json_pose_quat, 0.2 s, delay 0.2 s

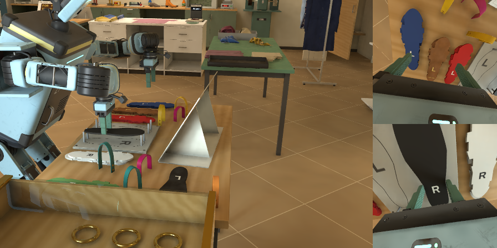R 305 -79 69, 1 -1 -100, 0 -100 1, 54. L 402 345 161, 1 -1 -100, 1 -100 1, 110. Base. Camera 793 -1459 636, -11 93 -35, 99 12 2
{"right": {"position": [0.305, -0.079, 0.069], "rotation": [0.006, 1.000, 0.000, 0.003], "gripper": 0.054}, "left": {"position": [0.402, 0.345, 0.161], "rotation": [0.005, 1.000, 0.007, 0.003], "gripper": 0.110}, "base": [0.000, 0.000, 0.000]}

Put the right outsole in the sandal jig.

{"right": {"position": [0.305, -0.078, 0.037], "rotation": [0.006, 1.000, 0.000, 0.004], "gripper": 0.045}}
